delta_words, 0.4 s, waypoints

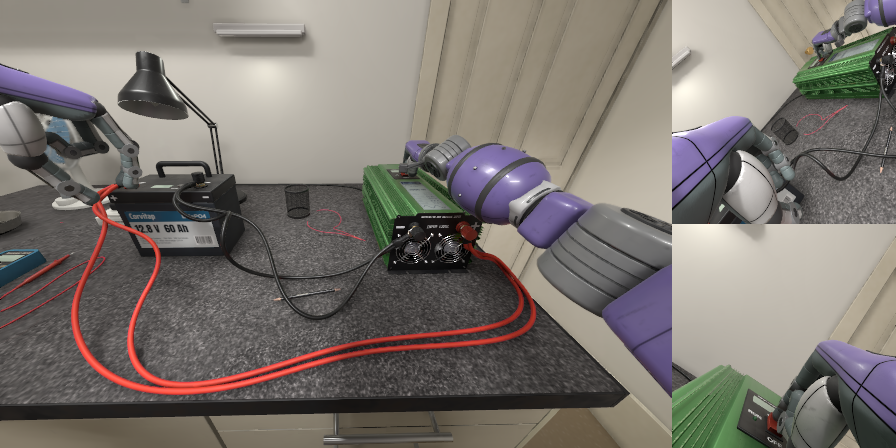R 208 178 667, -1 75 66, -1 -66 75, 0, tips 21 44 80, 17 48 125, 6 44 74, -10 40 66. L -272 86 255, 0 98 20, -42 18 -89, 24, tips 15 -28 124, 24 -66 125, 6 -67 126, -10 -40 66. Base. Head 0 29. Camera 349, 0 48 88, 100 0 0

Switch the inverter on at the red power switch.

R right 1 down 11 tipaway 0t500500500i500500500m500500501r500500500 L tipaway 0 open 1t500500500m500500500r500500499 B500500500
